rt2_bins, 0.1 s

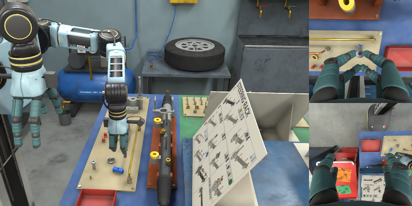R 308 -362 411, 0 0 -100, 0 100 0, 112, tips 19 -66 131, 19 66 131, -19 66 131, -19 -66 131. L 417 -55 117, -1 0 -100, 1 -100 0, 14, tips 18 14 131, 19 -16 131, -19 -5 128, -19 6 128. Base. Camera 594 -893 757, -5 88 -47, 100 6 0

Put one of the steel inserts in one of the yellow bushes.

0 128 128 128 128 128 128 0 128 128 128 128 128 128 128 128 128 128 128 128 145 133 128 128 128 128 255 128 128 128 128 128 128 128 128 128 128 128 128 128 128 128
